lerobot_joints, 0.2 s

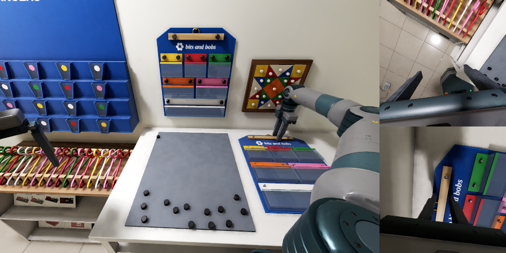R joints 91 86 -97 56 -87 86 97, 412 -860 826, 0 0 -100, -80 60 0, 38. L joints 107 33 -89 96 105 -98 64, 608 155 1018, 0 0 -100, 0 -100 0, 128. Torso joints 599. Base. Head -35 33. Camera 128 -54 1344, 69 -48 -55, -57 -82 0
{"right_j1.pos": 91.4, "right_j2.pos": 86.0, "right_j3.pos": -96.7, "right_j4.pos": 56.4, "right_j5.pos": -86.8, "right_j6.pos": 85.5, "right_j7.pos": 97.4, "right_grip.pos": 30, "left_j1.pos": 106.6, "left_j2.pos": 32.7, "left_j3.pos": -89.3, "left_j4.pos": 96.0, "left_j5.pos": 105.0, "left_j6.pos": -98.1, "left_j7.pos": 64.5, "left_grip.pos": 100, "t1.pos": 598.9, "forward.pos": 0.0, "left.pos": 0.0, "turn_left.pos": 0.0, "pan.pos": -35.0, "tilt.pos": 32.9}

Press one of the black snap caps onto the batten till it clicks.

{"right_j1.pos": 94.0, "right_j2.pos": 88.3, "right_j3.pos": -94.4, "right_j4.pos": 60.7, "right_j5.pos": -89.5, "right_j6.pos": 89.7, "right_j7.pos": 99.0, "right_grip.pos": 30, "left_j1.pos": 106.6, "left_j2.pos": 32.7, "left_j3.pos": -89.3, "left_j4.pos": 96.0, "left_j5.pos": 105.0, "left_j6.pos": -98.1, "left_j7.pos": 64.5, "left_grip.pos": 100, "t1.pos": 598.9, "forward.pos": 0.0, "left.pos": 0.0, "turn_left.pos": 0.0, "pan.pos": -34.9, "tilt.pos": 33.0}
